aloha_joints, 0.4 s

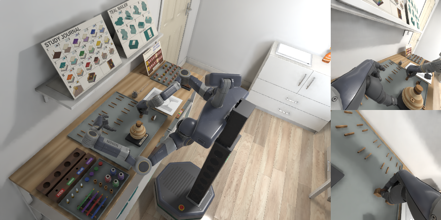R joints 0 92 -98 85 53 -82 79, 504 72 54, 3 -15 -99, 99 16 1, 0, tips 15 41 124, 16 53 125, 6 44 72, -10 40 64, -21 39 58. L joints 71 79 -50 53 122 -101 -13, 475 409 246, -17 -76 -63, -93 33 -14, 59, tips 15 3 124, 15 -97 126, 6 -44 74, -10 -41 66, -21 -40 59. Torso joints 472. Base. Camera -193 1053 1321, 33 -63 -70, -80 -58 15
[1.233, 1.382, -0.872, 0.918, 2.133, -1.758, -0.221, 0.61, 0.015, 0.003, 0.124, 0.015, -0.097, 0.126, 0.006, -0.044, 0.074, -0.010, -0.041, 0.066, -0.021, -0.040, 0.059, -0.003, 1.599, -1.714, 1.491, 0.930, -1.435, 1.380, 0.00, 0.015, 0.041, 0.124, 0.016, 0.053, 0.125, 0.006, 0.044, 0.072, -0.010, 0.040, 0.064, -0.021, 0.039, 0.058, 0.472, 0.000, 0.000, 0.000]

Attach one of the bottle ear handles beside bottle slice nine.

[1.233, 1.382, -0.872, 0.918, 2.133, -1.758, -0.221, 0.61, 0.015, 0.004, 0.125, 0.015, -0.097, 0.126, 0.006, -0.044, 0.074, -0.010, -0.040, 0.065, -0.021, -0.040, 0.059, -0.003, 1.603, -1.710, 1.492, 0.933, -1.440, 1.377, 0.00, 0.015, 0.046, 0.123, 0.017, 0.047, 0.124, 0.006, 0.044, 0.069, -0.010, 0.041, 0.061, -0.021, 0.040, 0.056, 0.472, 0.000, 0.000, 0.000]
